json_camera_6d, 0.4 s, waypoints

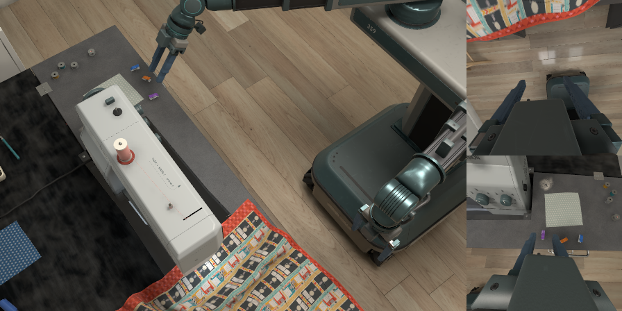R -212 -228 1383, -46 67 58, -53 -73 42, 34. L 320 203 1182, 2 48 88, -58 -71 40, 80. Camera 1190, -2 -48 -88
{"right": {"position": [-0.212, -0.228, 1.383], "rotation": [-0.708, 0.115, -0.696, -0.533, -0.734, 0.421], "gripper": 0.034}, "left": {"position": [0.320, 0.203, 1.182], "rotation": [-0.816, 0.515, -0.264, -0.578, -0.709, 0.404], "gripper": 0.080}}

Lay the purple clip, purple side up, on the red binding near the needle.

{"right": {"position": [-0.211, -0.207, 1.421], "rotation": [-0.702, 0.107, -0.704, -0.534, -0.734, 0.421], "gripper": 0.034}, "left": {"position": [0.322, 0.225, 1.222], "rotation": [-0.816, 0.514, -0.265, -0.578, -0.709, 0.404], "gripper": 0.080}}
